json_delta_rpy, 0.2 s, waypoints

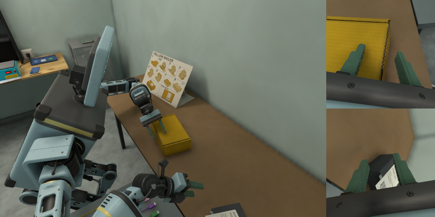R 553 -384 127, 83 9 -55, 55 -5 83, 44. L 474 -22 83, 31 -73 -60, -94 -17 -28, 55. Base. Camera 386 -755 783, 12 80 -59, 98 -17 -3

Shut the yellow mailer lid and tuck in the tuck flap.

{"right": {"position": {"x": -16.4, "y": -55.7, "z": -11.8}, "rotation": {"roll": -6.1, "pitch": -4.5, "yaw": -8.1}}, "left": {"position": {"x": 0.3, "y": 0.0, "z": -4.8}, "rotation": {"roll": 0.5, "pitch": 0.9, "yaw": 0.1}}, "base": {"forward": 0.3, "left": -0.1, "turn_left": 0.0}}
